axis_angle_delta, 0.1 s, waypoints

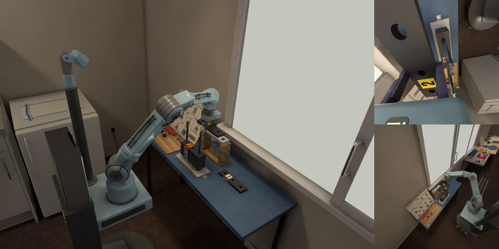R 587 -11 321, -1 0 -100, -100 0 1, 55. Base. Camera -248 -1043 1108, 48 72 -50, 84 -54 3

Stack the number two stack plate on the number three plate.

position: -0.3 3.2 2.5; rotation: 0.08 -0.42 0.90 1.2; gripper: 4.5
base: 0.0 -0.1 0.0
